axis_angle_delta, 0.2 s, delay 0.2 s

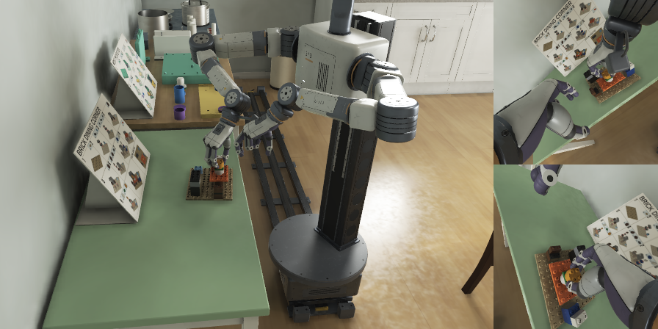R 490 -53 94, 0 2 -100, 98 22 0, 24, tips 15 26 124, 23 65 125, 6 65 124, -10 43 56, -22 42 51. L 448 99 204, 0 0 -100, -85 53 0, 68, tips 15 -5 125, 23 -88 126, 6 -89 125, -10 -40 66, -22 -39 59. Base. Camera 1144 1086 918, -47 -70 -53, -84 55 3

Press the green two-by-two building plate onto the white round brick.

right position: -0.1 -0.1 -0.2; rotation: -0.42 0.91 -0.07 0.5; gripper: 0.9; thumb: 0.2 2.6 -0.8; index: -0.1 -1.1 -0.4; middle: 0.0 -0.9 -0.2; ring: 0.0 -0.1 0.0; little: 0.1 0.0 0.1
left position: 0.2 0.0 -0.1; rotation: -0.11 0.99 -0.01 0.1; gripper: 6.8; thumb: 0.0 0.0 0.0; index: 0.0 0.0 0.0; middle: 0.0 0.0 0.0; ring: 0.0 0.0 0.0; little: 0.1 0.0 0.0
